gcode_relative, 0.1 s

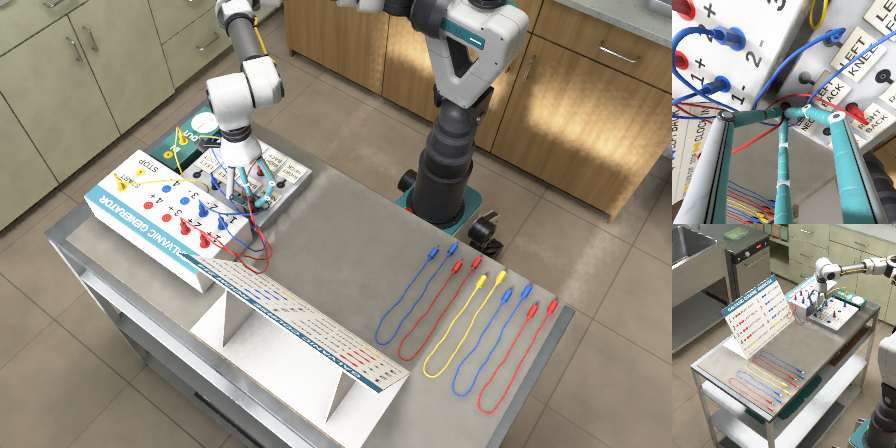R 633 -139 85, 5 12 -99, -99 -11 -7, 5, tips 0 -10 199, 7 3 197, -8 4 198. Base. Camera 1078 501 1157, -41 -36 -84, -67 74 1

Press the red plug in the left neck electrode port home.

G91 G1 X0.1 Y0.1 Z2.3 A0.0 B0.0 C0.0 S23.2
M100 (index) 1.3 0.6 0.2
